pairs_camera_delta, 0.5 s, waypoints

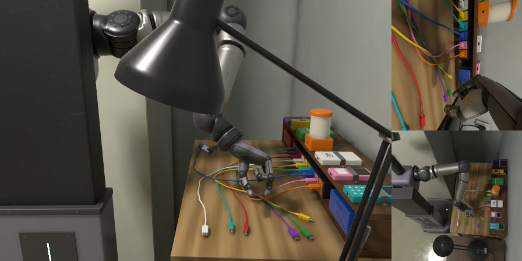R 139 134 708, 9 94 -33, 99 -5 12, 12, tips 12 22 105, 13 56 105, 5 37 61, -9 34 56. Base. Camera 392, -1 -96 -28

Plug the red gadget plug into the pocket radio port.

position x=-31 y=+37 z=-26 rotation rx=-0.2 ry=+11.5 rz=+3.4 grip=-1 thumb thumb_x=+0 thumb_y=+0 thumb_z=+0 index index_x=+0 index_y=+0 index_z=+0 middle middle_x=+0 middle_y=-1 middle_z=+2 ring ring_x=+0 ring_y=+0 ring_z=+0
